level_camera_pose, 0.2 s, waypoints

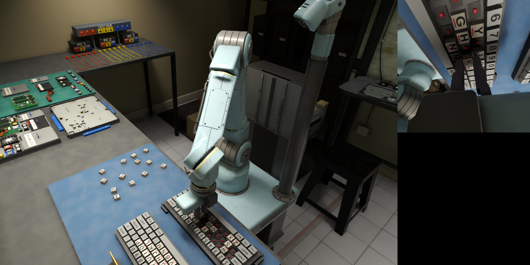R 14 602 499, 0 100 1, -78 0 -62, 15. Camera 1508, 0 56 83, 100 -1 0
R504650375500600501422500438015

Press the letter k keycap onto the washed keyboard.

R504651375500600501422500438011
